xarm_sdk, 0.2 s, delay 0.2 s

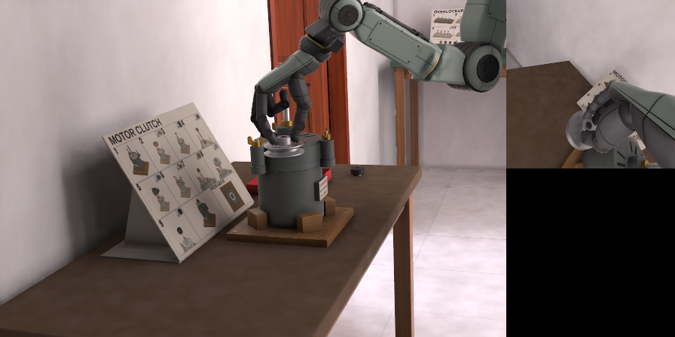R 371 482 256, 0 0 -100, 82 57 0, 22, tips 19 33 148, 30 74 150, 7 74 150, -13 51 67. Camera -480 1599 539, 62 -75 -24, -78 -63 -7
arm.set_servo_cartesian([370.6, 481.9, 256.3, 180.0, -0.3, 124.5])
arm.set_gripper_position(159)
arm.move_thumb(19.1, 33.2, 148.2)
arm.move_index(30.1, 74.0, 150.0)
arm.move_middle(7.3, 73.7, 149.6)
arm.move_ring(-13.5, 51.4, 67.1)

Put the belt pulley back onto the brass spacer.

arm.set_servo_cartesian([415.2, 418.7, 322.3, 180.3, 0.1, 124.4])
arm.set_gripper_position(50)
arm.move_thumb(21.7, 63.0, 138.1)
arm.move_index(28.4, 59.7, 144.9)
arm.move_middle(7.3, 59.5, 143.2)
arm.move_ring(-13.5, 51.7, 67.5)
